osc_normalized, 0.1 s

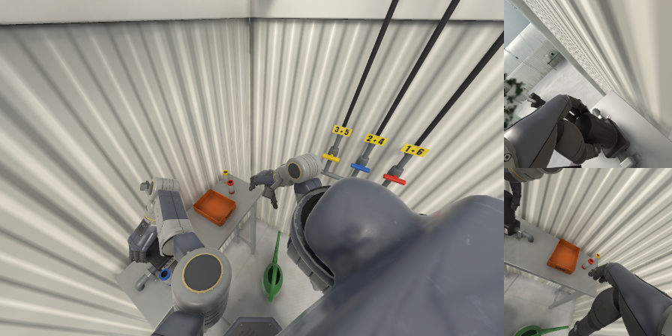R 339 -359 228, 0 0 -100, 100 0 0, 96, tips 15 -12 123, 21 106 124, 4 106 125, -13 107 122, -28 104 102. L 503 12 141, 0 0 -100, 8 -100 0, 50, tips 14 -14 125, 21 -80 126, 2 -78 126, -12 -71 122, -27 -73 109. Base. Camera 92 -61 723, 53 -52 -68, -70 -71 0

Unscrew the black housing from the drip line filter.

[0.000, 0.000, 0.000, 0.000, 0.000, 0.000, -1.00, 0.000, 0.000, 0.000, 0.000, 0.000, 0.000, 0.000, 0.000, 0.000, 0.000, 0.000, 0.000, 0.000, 0.000, 0.000, 0.005, -0.001, 0.002, 0.001, 0.000, -0.206, -0.13, -0.001, 0.011, 0.001, 0.000, -0.009, 0.000, -0.001, -0.008, 0.001, 0.000, -0.014, 0.000, 0.000, -0.014, 0.000, 0.000, 0.000, 0.000]
